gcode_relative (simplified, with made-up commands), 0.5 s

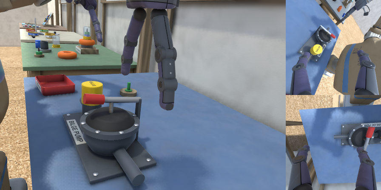R 334 -225 221, 0 0 -100, 0 100 0, 126, tips 0 -74 146, 0 74 147. L 313 140 285, -11 -80 -59, -62 -41 67, 126, tips 0 75 146, 0 -74 147. Base. Camera 211 -495 305, 40 85 -34, 91 -39 10

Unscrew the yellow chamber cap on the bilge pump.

T1 G91 G1 X0.3 Y-0.8 Z-0.2
T2 G91 G1 X-22.5 Y-71.1 Z-38.1 A18.3 B-1.6 C-14.2 S126.1
